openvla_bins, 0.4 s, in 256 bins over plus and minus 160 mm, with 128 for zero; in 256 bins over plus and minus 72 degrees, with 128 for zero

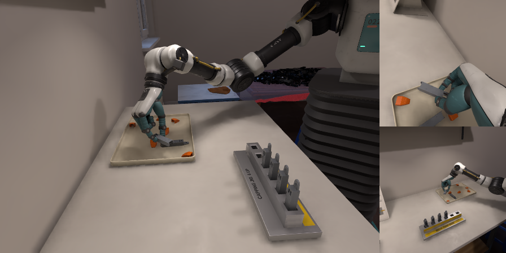R -92 27 637, 30 91 28, -68 41 -61, 5, tips 15 32 124, 16 60 125, 7 44 65, -10 41 58, -21 40 52. Base. Camera 366, -4 -90 -44

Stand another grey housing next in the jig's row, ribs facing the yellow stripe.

122 127 133 139 183 137 0 128 131 127 128 125 126 128 129 127 128 129 127 128 129 127 128 128 128
